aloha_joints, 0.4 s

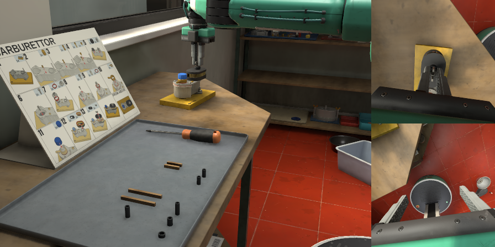R joints 103 37 -85 114 -75 98 -101, 487 -119 258, 0 0 -100, 0 -100 0, 110. L joints 91 8 -91 55 91 -89 -39, 742 27 129, 0 -1 -100, -100 -7 0, 14. Torso joints 559. Base. Camera -62 1171 404, 56 -75 -34, -80 -60 1
[1.582, 0.147, -1.587, 0.967, 1.593, -1.549, -0.677, 0.12, 1.800, 0.641, -1.478, 1.996, -1.309, 1.702, -1.760, 1.00, 0.559, 0.000, 0.000, 0.000]

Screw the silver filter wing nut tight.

[1.574, 0.148, -1.577, 0.967, 1.576, -1.564, -1.512, 0.00, 1.798, 0.640, -1.480, 1.996, -1.312, 1.700, -1.759, 1.00, 0.560, 0.000, 0.000, 0.000]
